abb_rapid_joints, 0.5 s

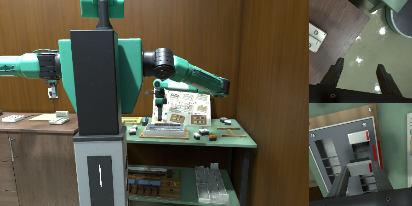R joints 51 58 -67 126 68 -93 -16, 434 -255 111, -1 0 -100, 98 -18 -1, 44. L joints 91 82 -88 123 92 -93 -33, 440 413 257, -1 0 -100, -96 -27 0, 62. Torso joints 668. Base. Camera -892 -184 459, 98 -3 -20, -3 -100 -2
T_ROB_R: MoveAbsJ [50.9,57.8,-66.8,126.4,67.7,-92.9,-15.6], vmax, fine, tool0;
T_ROB_R: g_MoveTo 43.9;
T_ROB_L: MoveAbsJ [91.2,81.6,-88.2,123.3,91.7,-92.7,-32.6], vmax, fine, tool0;
T_ROB_L: g_MoveTo 61.9;
Set_torso [667.8];
Set_base [0.0,0.0,0.0];

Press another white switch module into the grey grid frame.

T_ROB_R: MoveAbsJ [50.7,53.1,-68.2,123.7,65.6,-93.5,-14.8], vmax, fine, tool0;
T_ROB_R: g_MoveTo 27.9;
T_ROB_L: MoveAbsJ [91.2,81.6,-88.2,123.3,91.8,-92.6,-32.6], vmax, fine, tool0;
